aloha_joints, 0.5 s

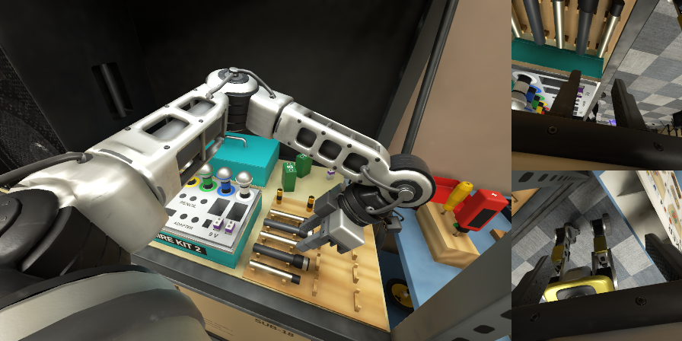R joints 117 48 -80 128 -57 101 -95, 281 -152 1166, 0 0 -100, 0 -100 0, 110. L joints 99 24 -107 105 -78 107 13, 357 159 997, -21 48 -85, -91 -41 -1, 38. Torso joints 454. Base. Head 43 35. Camera 104 60 1343, 59 56 -58, 68 -73 0
[1.731, 0.423, -1.867, 1.825, -1.365, 1.859, 0.230, 0.35, 2.044, 0.838, -1.399, 2.233, -0.992, 1.767, -1.661, 1.00, 0.454, 0.000, 0.000, 0.000, 0.755, 0.619]

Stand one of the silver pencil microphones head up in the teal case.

[1.651, 0.217, -2.129, 1.677, -1.372, 1.704, 0.229, 0.35, 2.045, 0.839, -1.397, 2.232, -0.990, 1.768, -1.662, 1.00, 0.453, 0.000, 0.000, 0.000, 0.754, 0.619]
